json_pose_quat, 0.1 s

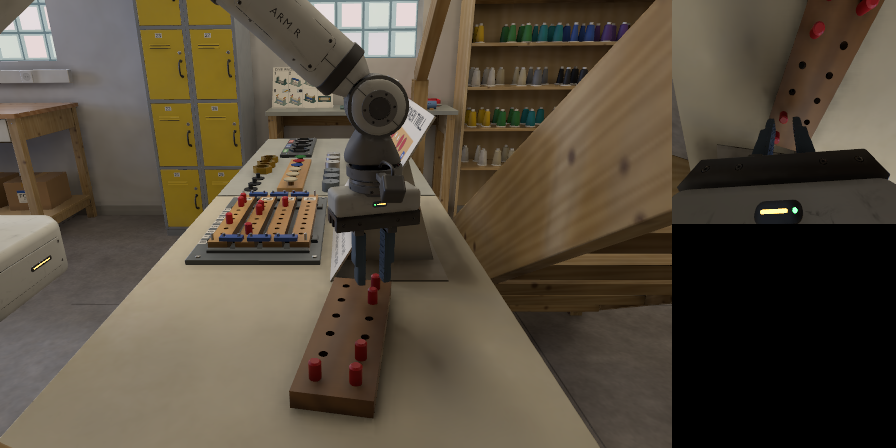R 674 48 66, 1 0 -100, -97 -26 -1, 25. Camera 636 -512 348, -2 94 -35, 100 2 -1
{"arm": {"position": [0.674, 0.048, 0.066], "rotation": [0.003, -0.793, 0.610, -0.003], "gripper": 0.025}}

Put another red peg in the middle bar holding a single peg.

{"arm": {"position": [0.674, 0.048, 0.063]}}
